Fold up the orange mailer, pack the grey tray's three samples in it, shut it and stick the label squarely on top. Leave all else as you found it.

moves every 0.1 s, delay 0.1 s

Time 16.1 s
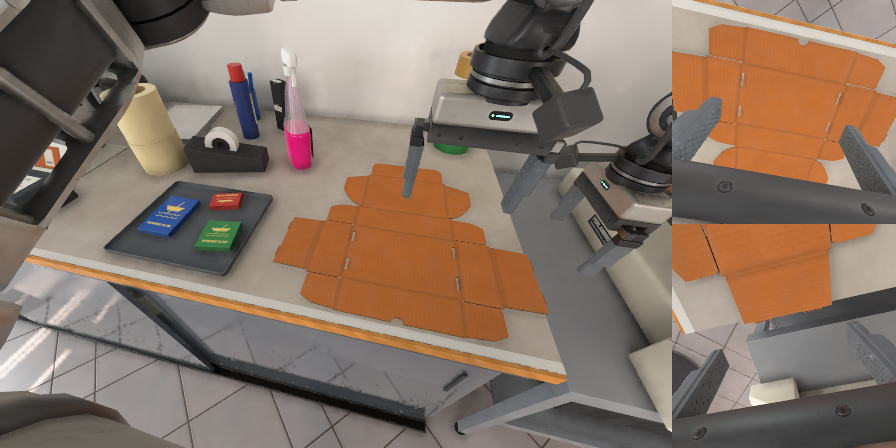C546 R598583321500600500522500598110e620526252 L537553313500600500403500524110e465498311 E514546

R501501499500500500496 L487506506500492500496
R503502499500500500493 L475512513500484500493
R503503499 L469515516500481500500
R503503499499500500496 L470515516500482500496
R504503499 L471515516500482500500
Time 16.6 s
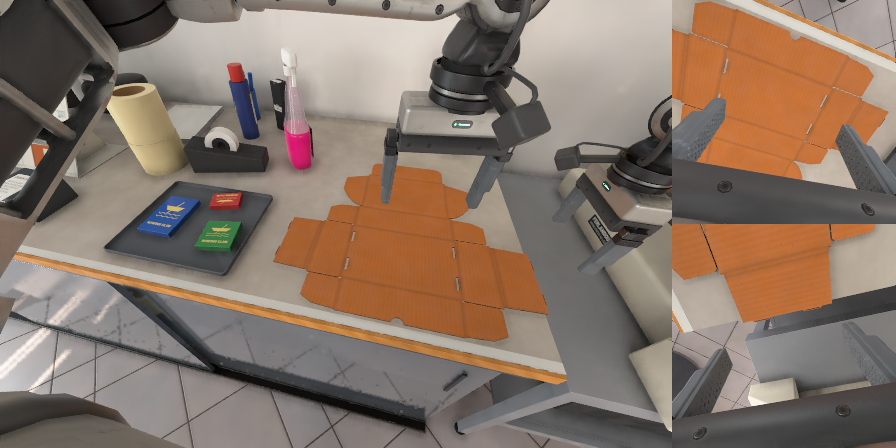C546 R599584321500600500522500598099e621526252 L527558318500600500400500502099e453500314 E514546

R503502500500500500497 L471514515500481500497
R503502499 L470514515500481500500
R503502499500500500496 L470514515500482500496
R503503499 L471515515500482500500e475502499
R503503500500500500497 L471515515500482500497
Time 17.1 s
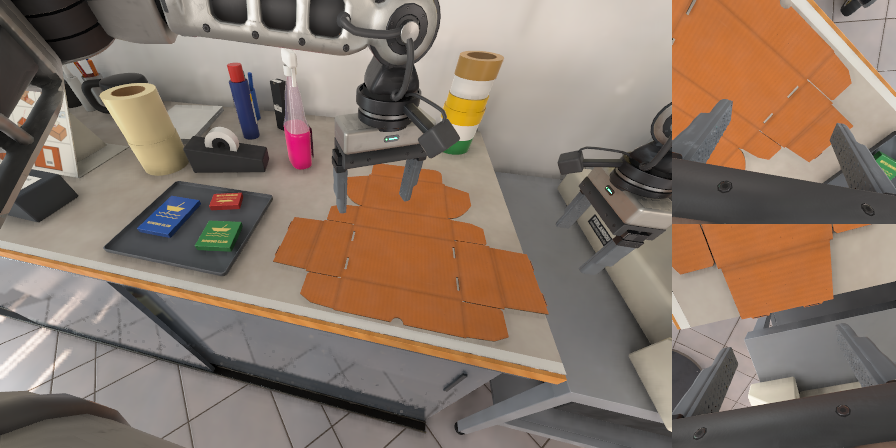C546 R601586320500600500522500598092e621527251 L510567327500600500406500467092e438503315 E514546

R503503499 L470514516500482500500
R503502499500500500496 L470515516500482500496
R503502499 L471515515499482501500
R503503499500500500497 L471514515500481501497
R504503499 L471514516500481500500
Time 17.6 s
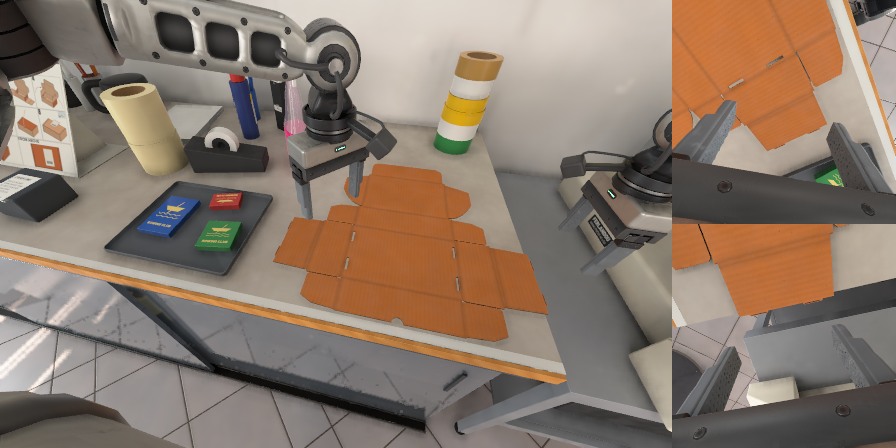C546 R603587320500600500522500598082e621527250 L493576336500600500425500434082e425506314 E514546

R504502499500500500496 L470514515500482500496
R503502500 L470515515500482500500
R503503500500500500497 L471515515500482500497e482505494
R503503499 L471515516500482500500
R503504499500500500497 L472514515500482500497
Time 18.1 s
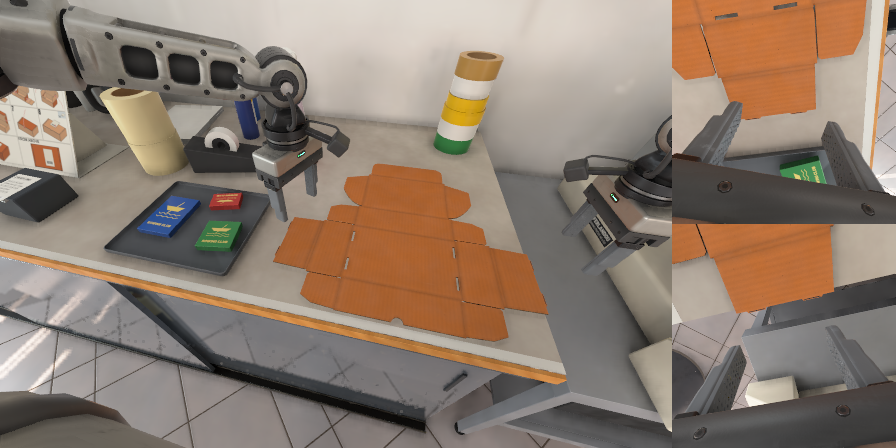C546 R604589319500600500522500598075e622528250 L478583344500600500449500414075e415511311 E514546

R503507499 L474517513500484500500
R502511499 L477520512500486501500
R502517500 L482524510501489501500
R502522500 L487528507501492500500
R501528500 L492532504500495500500
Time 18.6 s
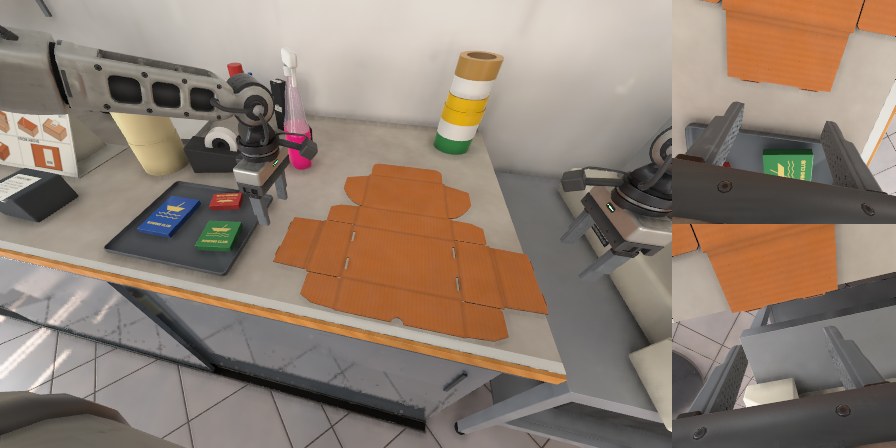C546 R606595319500600500522501598072e622531250 L465594350500600500474500403072e410517310 E514546

R500530500 L495532502500497500500
R500520500 L498520501e504505503
hold
L501500500
hold
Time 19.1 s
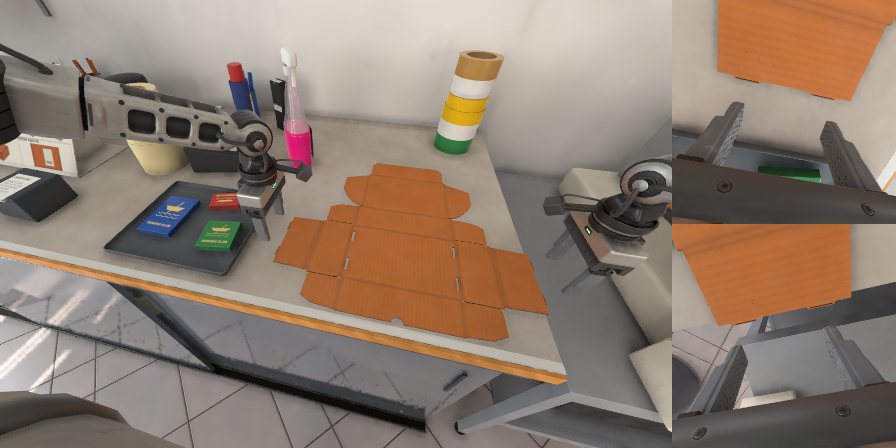C546 R606605319500600500522500598072e621534250 L464605351500600500478500402072e411520311 E514546

R500502500 L500502500
R500510501 L500509501
R500518501 L501518502
R500520501 L501520502
R500517501 L500517502
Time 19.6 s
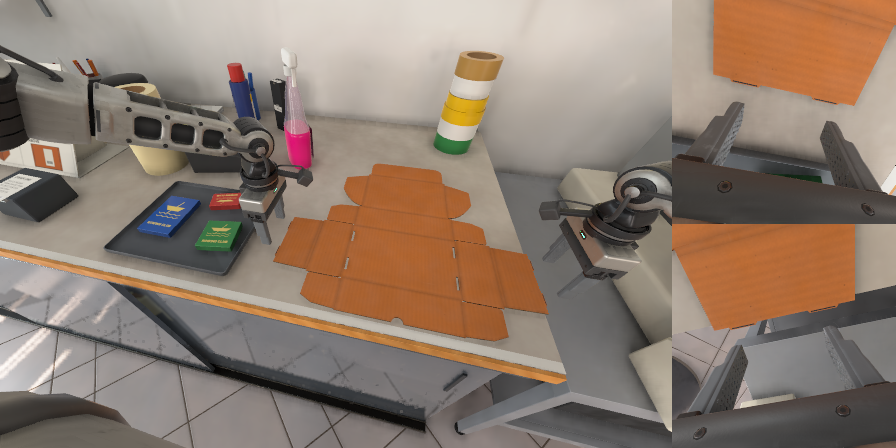C546 R606610319500600500522500598072e621537252 L464610352500600500478500402072e413523313 E514546

R500513500 L500513501
R500511500 L500511500
R501506500 L500506500
L500505500500500500497
hold
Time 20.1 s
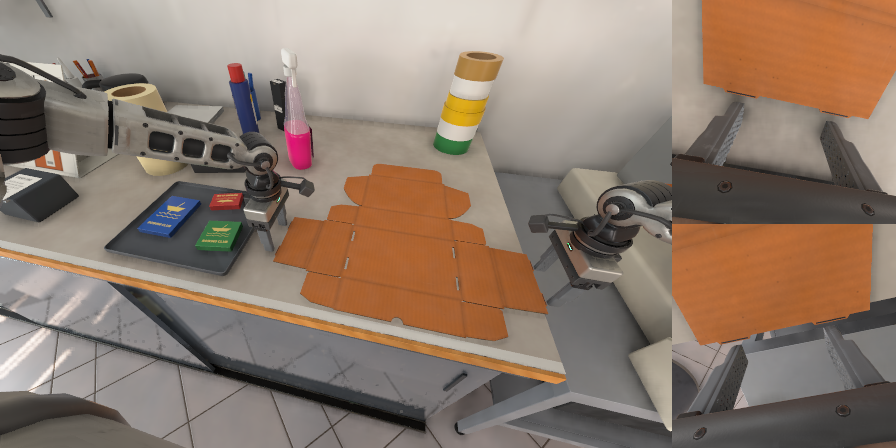C546 R606616320500600500522500598072e620539253 L464614352500600500478500402072e414525314 E514546

hold
hold
hold
R498499501 L503504499
R496498502e499495503 L506503498
R495498502 L510502498
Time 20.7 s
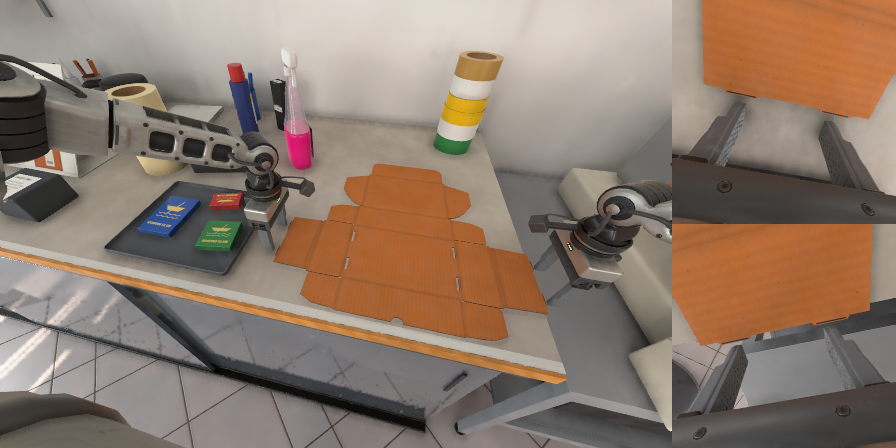C546 R606615320500600500522500598072e620538253 L465614352500600500478500403069e415525314 E514546

R495498499 L509501496
R495499490 L504500487
R493499481500500500500 L500500477e487502494
R490499475 L497500471e482504491
R489499474501500501500 L496500471501500498500e482501490
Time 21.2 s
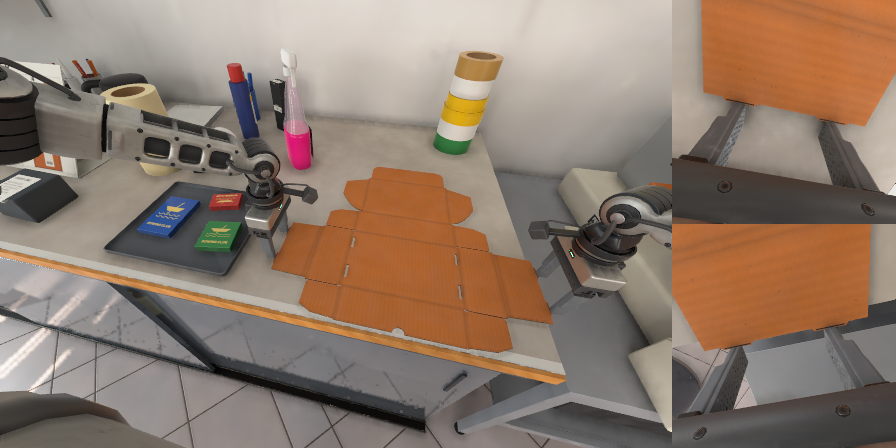C546 R603615312501600500522500598072e623536247 L465614344499600501478500402069e411525312 E514546

R492498483506500500500 L499499481505500497500e483499490
R495495495510499499500 L502496491509500497503
R495489500508500500500 L504491496507500497500
R493484502503500501500 L506485498
R490482503 L509480499
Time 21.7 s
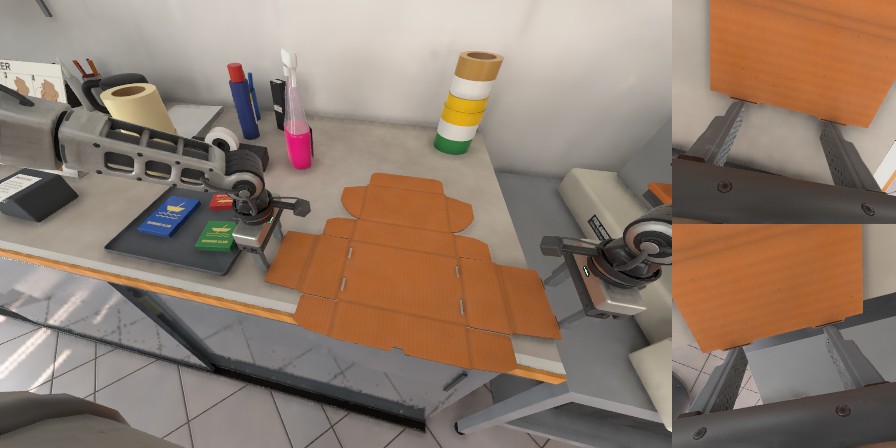C546 R602610308504599509521490597072e626535239 L464611339501599511477510403072e404523308 E514546

R487481503 L513479498
R484480504 L516479497
R480481505 L520480495
R476484506 L524483495
R478489506 L523488495
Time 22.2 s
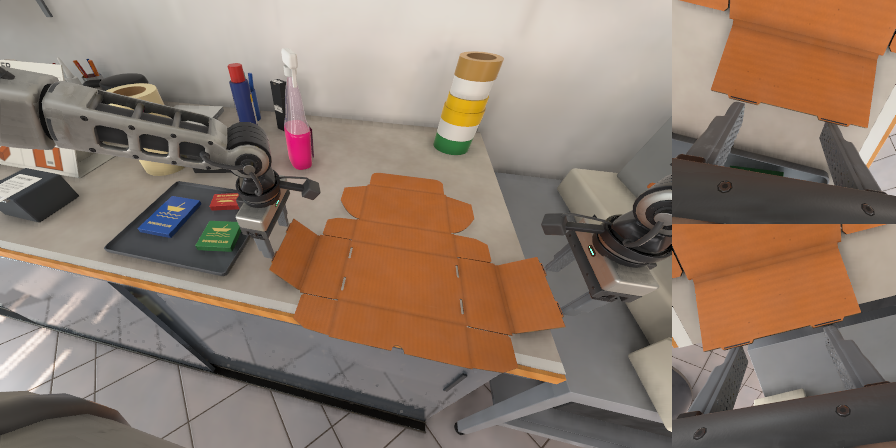C546 R594599310503600509521490597072e625532242 L472599338502599510477510403072e407519309 E514546

R498501501 L503500500499499499500
R518514496499501501500 L482513505
R528519494497501501500 L471519507497499500500e484507491
R529518497496500502481 L472518509495499500481
R522511514496500501500 L487510522496500501500
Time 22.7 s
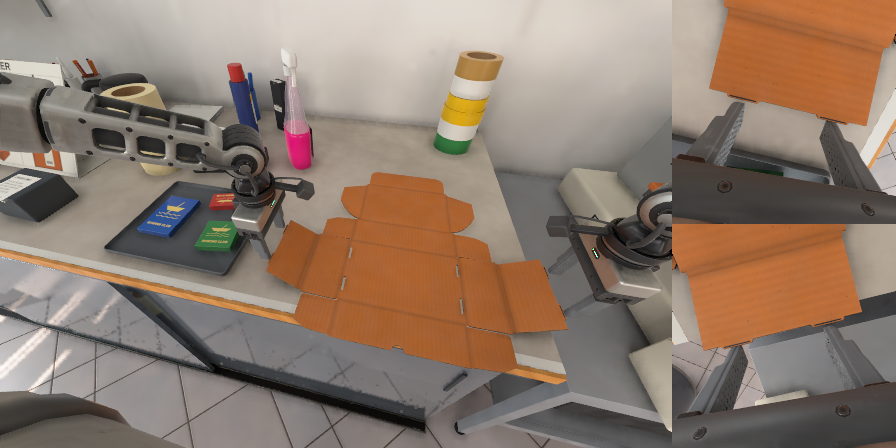C546 R603605308501600506521494597061e626533239 L463605340502600506478506403070e404521307 E514546

R514504533497500500475 L502503536497500501465
R510500543498500501500e484501541 L509500544
R509500543498500501486e481500541 L510500543498500500487
R504500539498500500500 L513501537498500500500
R497501535 L518502529498500501500
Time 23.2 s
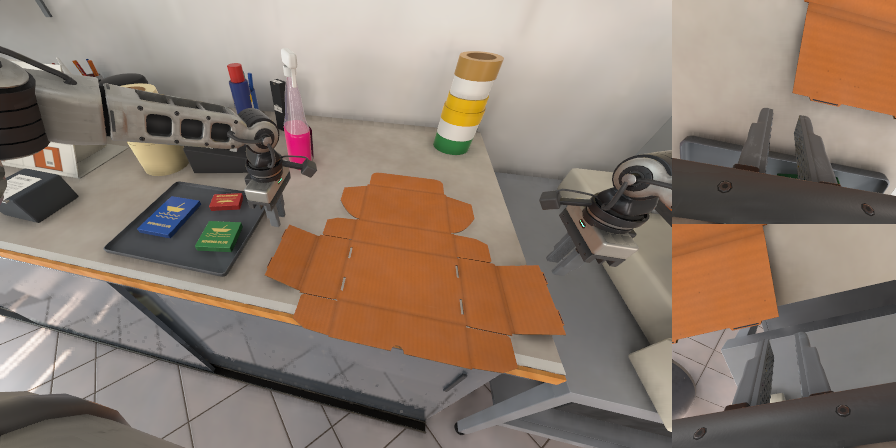C546 R608606329500600500522500598022e617534259 L467606361501600501478501402022e417525315 E514546

R482504525 L527503515
R469506515500500500500 L535506500
R461507509 L539507491
R461507507 L538507489501500500497e525501505
R475505503 L524505493e517499503
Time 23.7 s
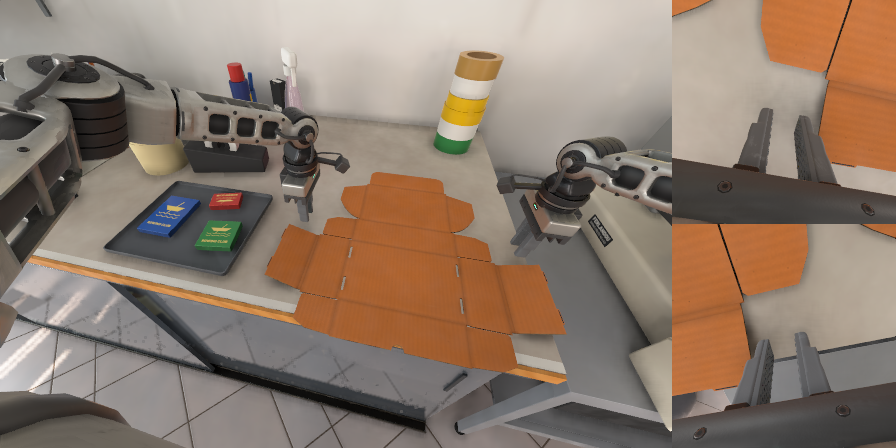C546 R592609338500600500522500598022e608537269 L486609362500600500478500403022e433527320 E514546

L508501498500500500497
R499500500
R500500500500500500500
hold
R500500500
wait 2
R499505501 L500506499
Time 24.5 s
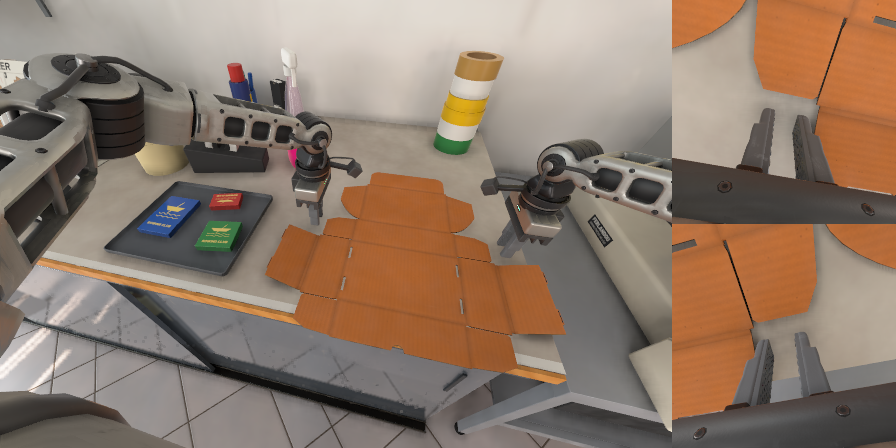C546 R590609338500600500522500598022e608537270 L488609361500600500478500403019e435527320 E514546

R498511501500499499500 L501511498500499500500
R498513501 L501513498500499501500
R498511500499500499500 L501511498
R494507501 L506507497
R491502502 L509502497
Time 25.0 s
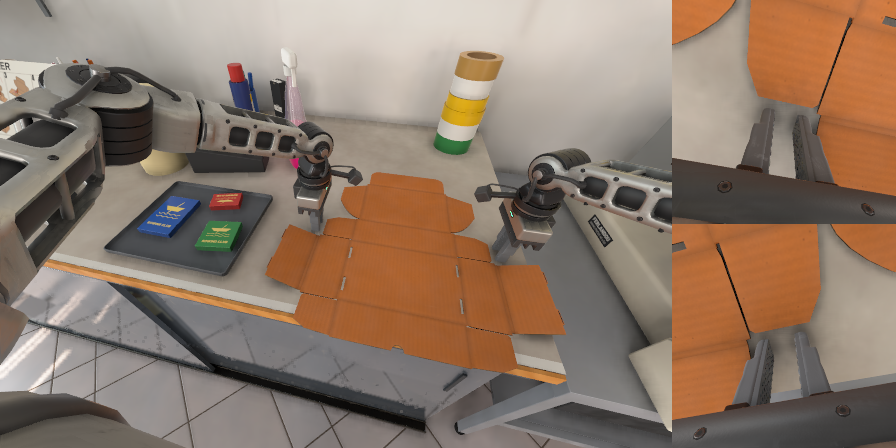C546 R589614338502600499521501598022e605540272 L488614360499600500479500402019e437530320 E514546

R492501502 L509501498500500500500
R495501501501500500500 L505501500501500500500
R496499501508499498500 L504499500508500498500
R496497501514499498500 L505497500513500496500
R495495501510499500500 L505495499510501495500
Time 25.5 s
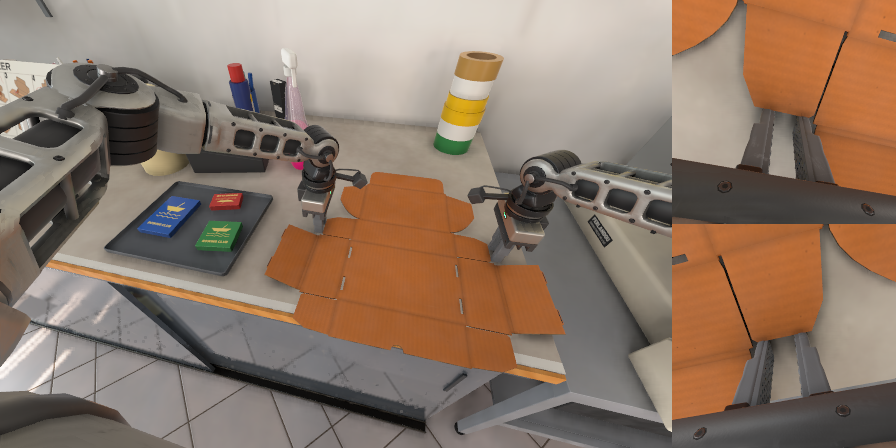C546 R587614339505600507521492597022e609538269 L490614360499600508479508403019e435528320 E514546

R495492502504499503500 L506492499503501495500
R493488503502499506500 L507488499499500494500
R491486502502499507500 L509486499499500493500
R488485502501499508500 L511485498498500492500
R484485503500499509500 L515484496496500492500
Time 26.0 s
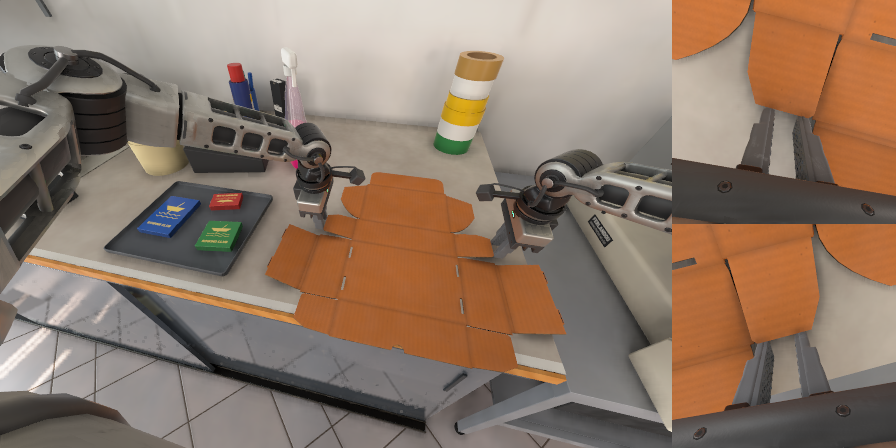C546 R587609339500599514522487597022e612537266 L491609360506599513480514403019e430525319 E514546

R476485505496499511500 L524483494491501491500
R467486507493498513500 L533485493488502491500
R461494508494498513500 L538494492489502491500
R462501508496499512500 L538500492492501491500
R463506508499499511500 L536506492496500490500
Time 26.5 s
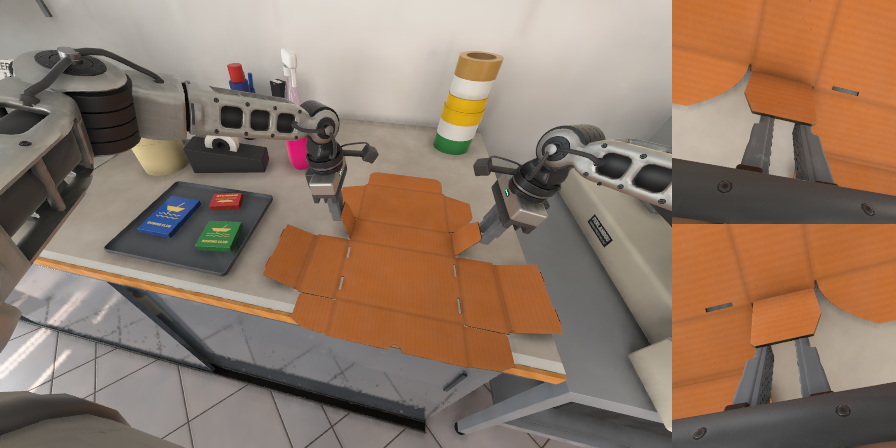C546 R572602342480598506521499598022e606538272 L505602356521598496479501402019e437528320 E514546

R466511507502500510500 L534512493498500490500
R474516506502500507500 L526516494498500493500
R482519504501500504500 L518518496499500496500
R488519503 L512519498e510508499
R493515501 L507515499
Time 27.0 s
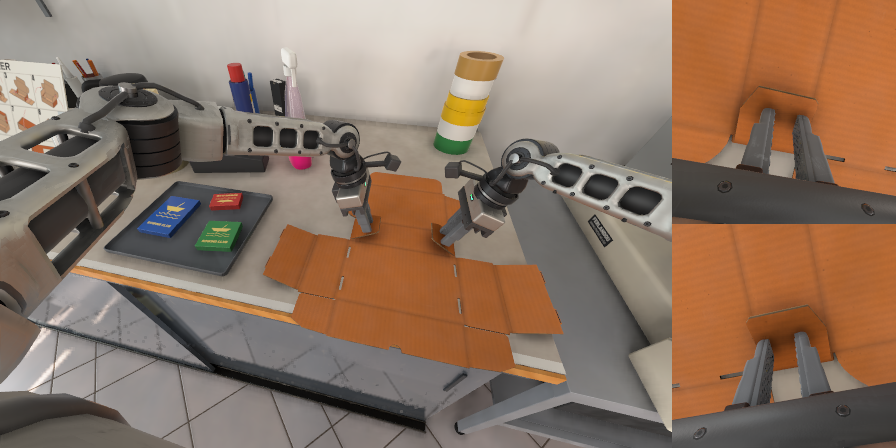C546 R558610345467594507521500598022e601544275 L519610353533594493479500402019e444536321 E514546

R504499499499500497500 L496498501501500502500
R515483497499500495500 L485484503501500505500
R524479495499500493500 L476480506502500507500
R529484493498500492500 L471484506502500508500
R532490493498500492500 L468490507501500508500
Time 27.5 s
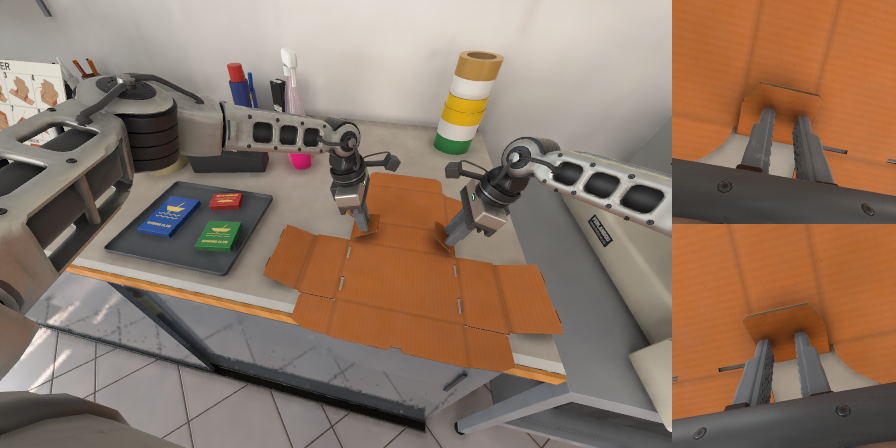C546 R564606343475597505521500598022e604540274 L513606355526597495479501402019e440530321 E514546

R533494491498500492500e510488493 L466494505501500508500
R527498477498500492500 L466499491502500508500
R520501463498500493500 L467502475502500508500
R512503456499500494500 L472502464501500506500
R505503455499500495500 L477502461501500505500e478485493
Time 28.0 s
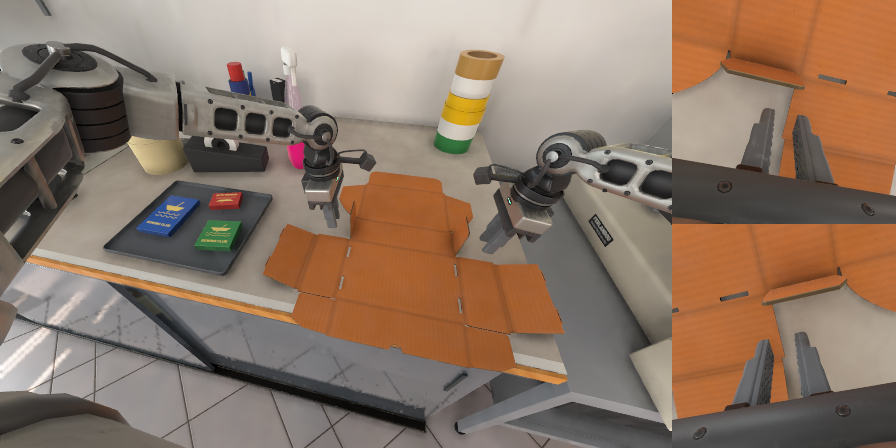C546 R579604331489599502521500598022e614534263 L495604349511599498479501402019e427523318 E514546

R500503455499500496500 L480503459500500504500
R499503455499500497500 L482503458500500504500
R499503454498500497500 L482503457500500504500
R498503454498500497500 L482503458500500503500
R498503455499500497500 L483503459500500503500
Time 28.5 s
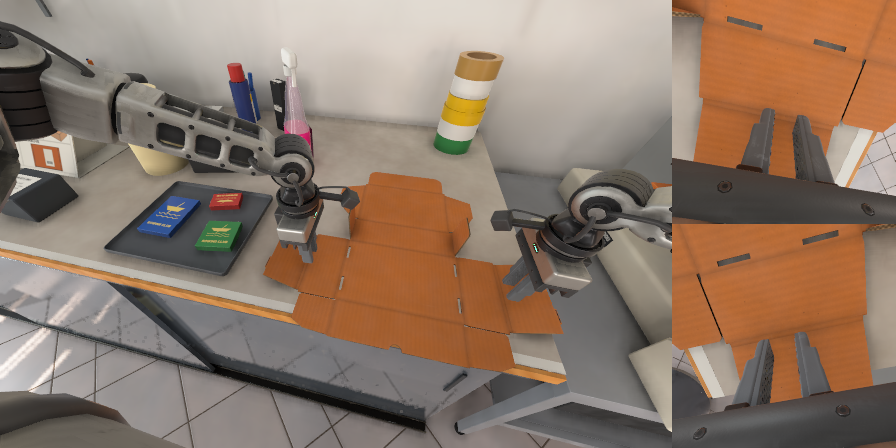C546 R579605306496600501521500598022e623534247 L484605326504600500479500402019e417519314 E514546

R499504457499500497500 L483504460500500503500
R499508464 L486508467500500503500
R499511474499500499500 L489511476
R500508486 L494508487
hold
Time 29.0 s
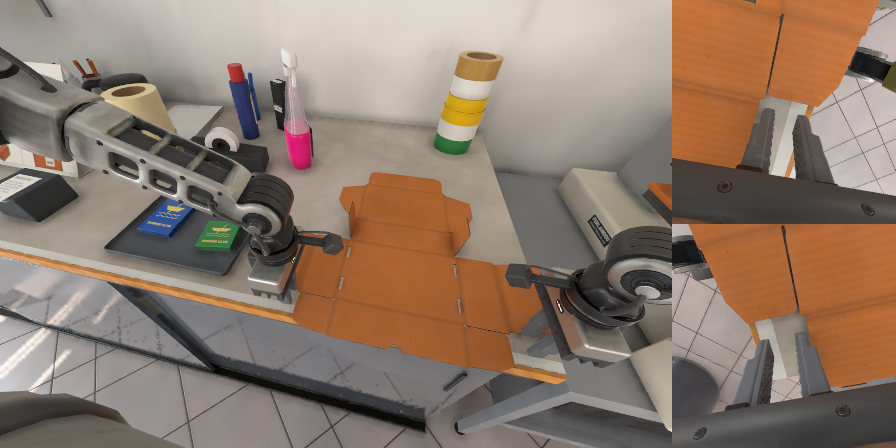C546 R578609287500600500521500598022e626535236 L476609309500600500479500402019e413520312 E514546

hold
hold
R499505501 L500505500
R498511501500500499500 L499511501501500501500
R497513501e497502510 L498513502e501511502
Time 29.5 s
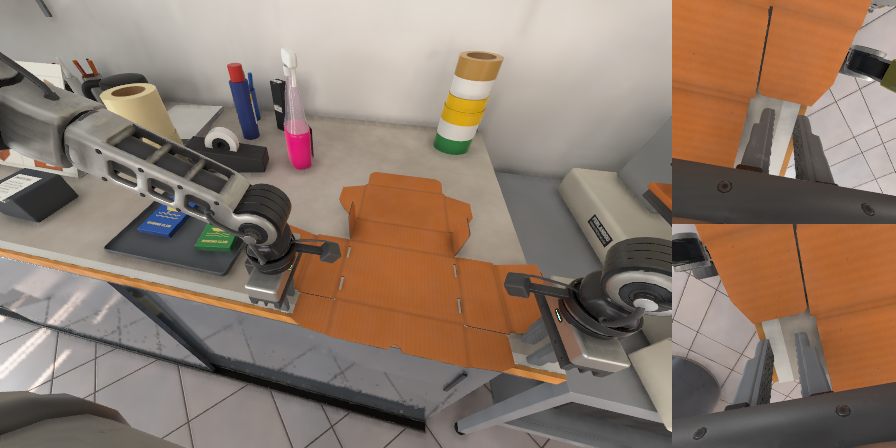C546 R578612286501600500521500598022e626536237 L476612309500600500479500402019e414522313 E514546

R496511501500500499500 L499511501500500501500e499513501
R493506502 L503507499e503511502
R491502502 L508502498e508506504
R492501502 L509501499e505506503
R496501501501500500500 L504501500501500500500e504502502
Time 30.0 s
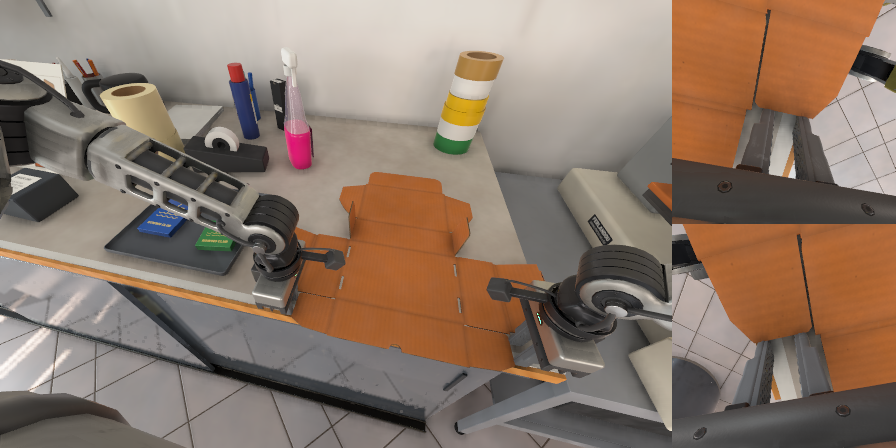C546 R575614287502600499521500598022e625536242 L478614308498600500479500402019e415526314 E514546

R496499501507500499500 L504499500508501498500e501499501
R496497501513499498500 L504497500513501496500
R495494501511499500500 L505494498509500495500
R494491501505499503500 L505491499503500495500
R493488502502499506500 L507488500500501494500
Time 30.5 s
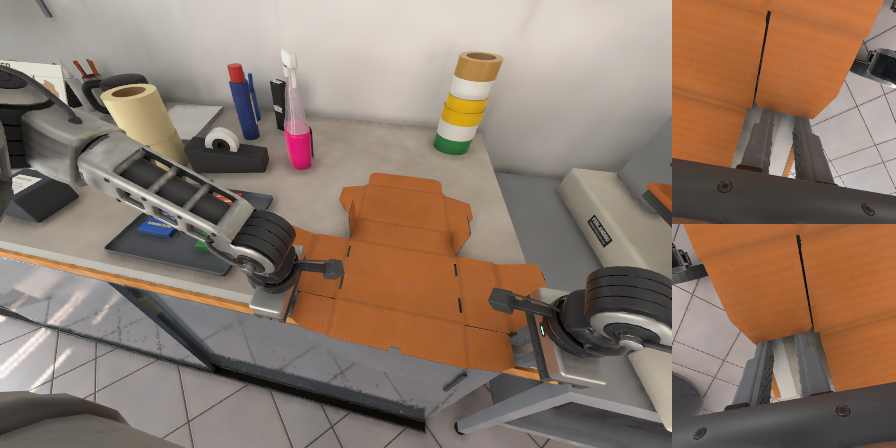C546 R575613287505599512521487597022e626536237 L478613308501599514479514403019e414526313 E514546

R491486503502499508500 L509486499499501492500
R488485503501499509500 L511485497497500491500
R484485503500499510500 L515484497495500491500
R476485505497499512500 L524484495492501491500
R467487507493499514500 L533485493489502490500
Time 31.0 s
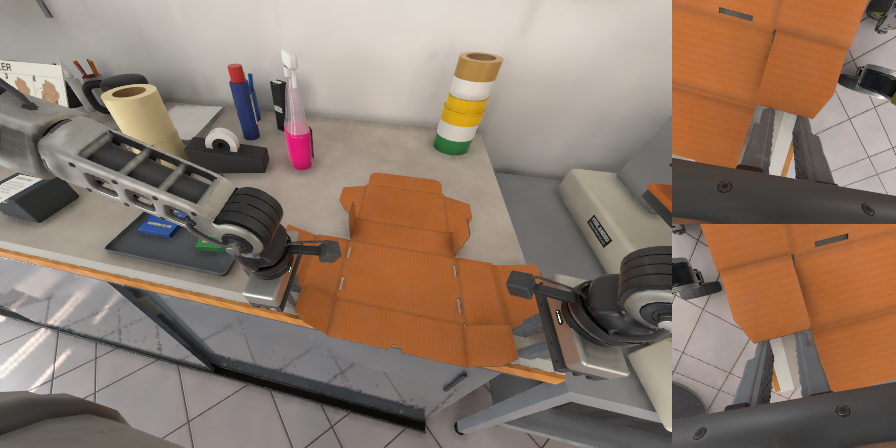C546 R570604288491599511522491597022e627534235 L483605308513599507480509403019e409523311 E514546

R464492509494498512500 L536492493489501491500
R462498509497499511500 L537499492492501491500e519505510
R463506508500500511500 L536506491495501490500e520507510
R467512507502500511500 L534511492497500490500
R475516505502500508500 L526516495499500493500
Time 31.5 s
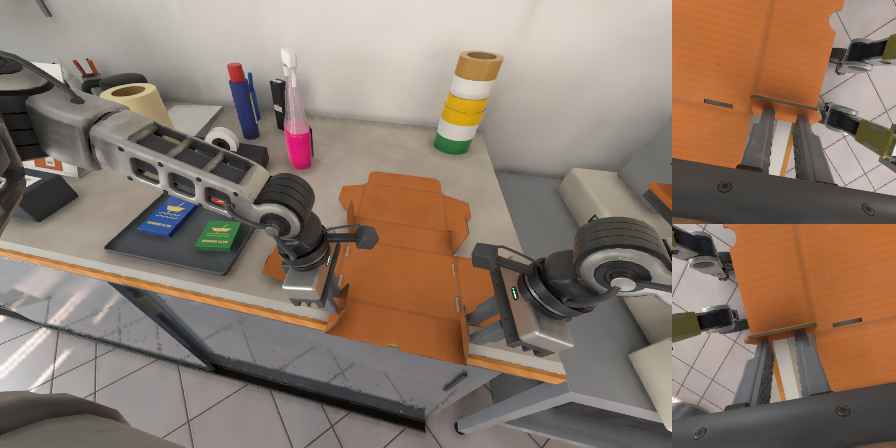C546 R550605293470595506521500598022e623537247 L502605303530595493479500402019e419527316 E514546

R483519504 L517518497500500496500
R488519503 L511518498
R492515502 L508515498
R498495500 L502496499500500501500
R503477499499500498500 L497477501500500502500
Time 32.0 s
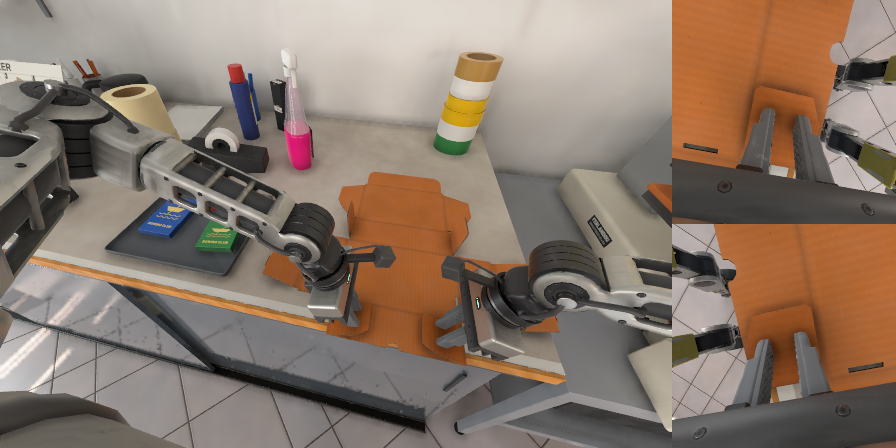C546 R545611294468594507521500598022e620541251 L508611302532594493479500402019e425532318 E514546

R507468499499500496500e502482500 L494468502501500503500
R507468498499500496500e503479499 L492468501501500504500
R508469498499499495500 L492470501501500505500e498476497
R505473499499500495514 L494473506501500506517
R491487500502501496500 L502485523501500507500
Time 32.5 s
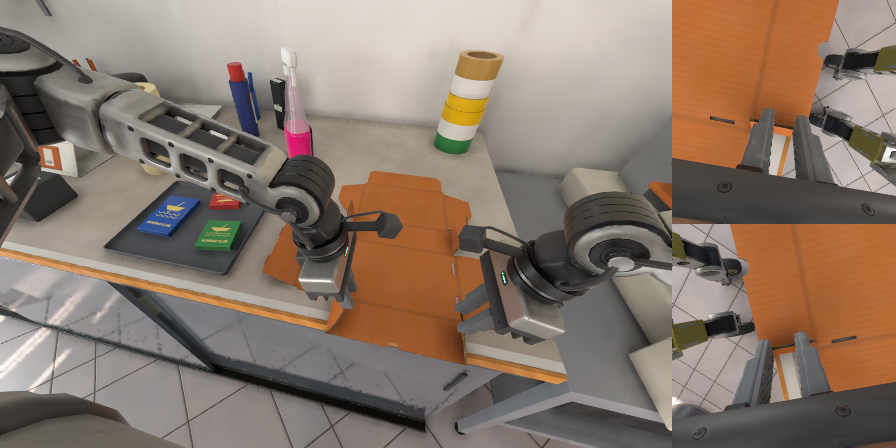C546 R548594293476597506521500598030e621531251 L504594303524597495479500402021e423519316 E514546

R476502501506501496519 L511497540501500507531
R469510502508501497500 L515504549501500507500
R469512501508502497507 L514508550502500507513
R472514500509501497500 L512513548502500506500
R473517500509499498505 L510518547502500505513
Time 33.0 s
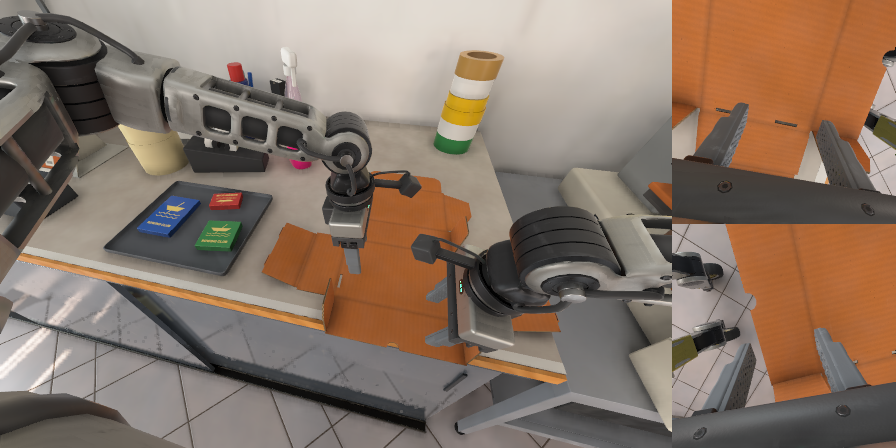C546 R533598293482596520523485596056e612534265 L511596328512599497479500402065e436521320 E514546

R474519500509499498500 L509523547502500506500e532513504
R475519500509499497505 L509524547502500506513
R475519499509499497500 L509524547502500505500
R476518499509499498500 L508523544502500505500
R485511500506500499500 L505514527
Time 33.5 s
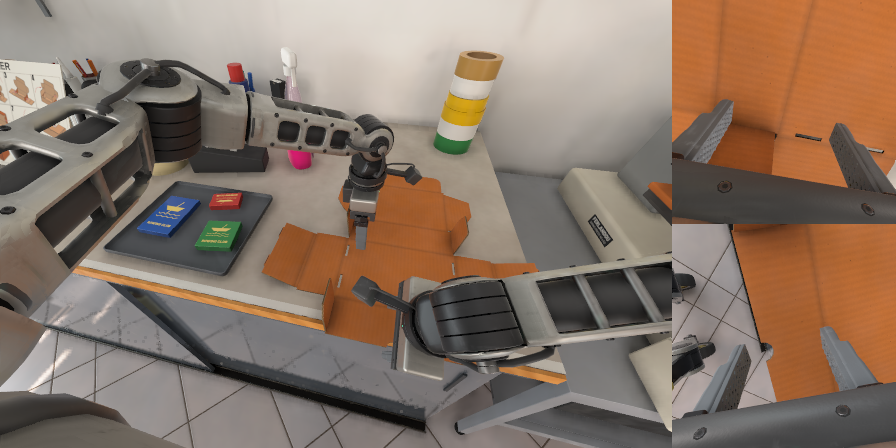C546 R519608293486593535520468593066e598544278 L516608353501600498479499402090e455531320 E514546

L502505509502500501500
hold
hold
hold
hold
R501507505503500499500 L500506501
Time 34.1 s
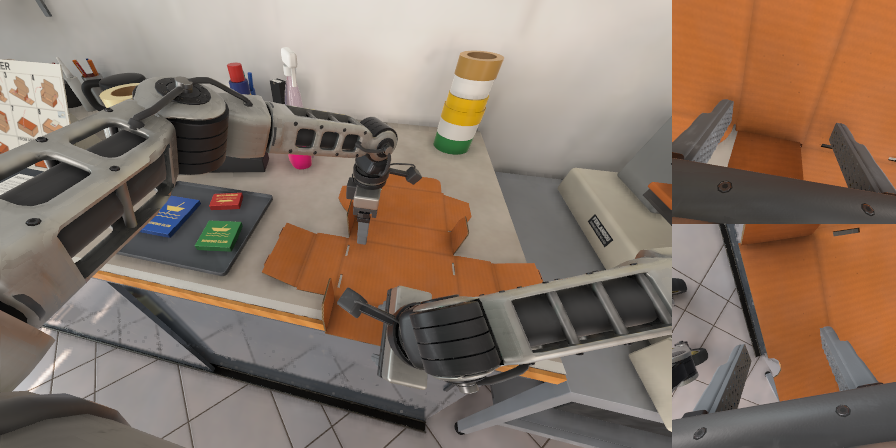C546 R518609293487592537520466592066e596546278 L516609355500600500479500402090e457532320 E514546

R502513510506500498500 L500513502
R502515512508500498500 L500517502
R502512511508499498500 L499515501
R501501507 L499510501
R500490503501500500500
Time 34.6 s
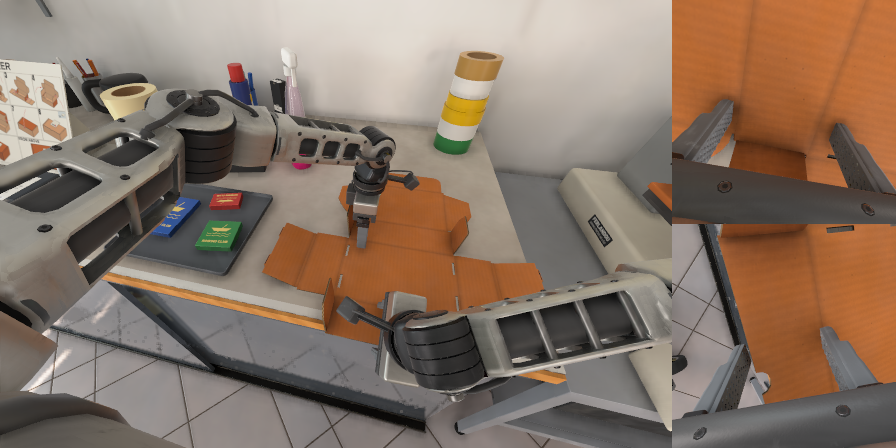C546 R519615298489588547518455587066e595549279 L516614357500600500479500402091e459536320 E514546

R501482504499500501500
R502479506497500501500e503481502
R503477511494500501500
R503478516491501502500 L499510500
R504480522488501502500
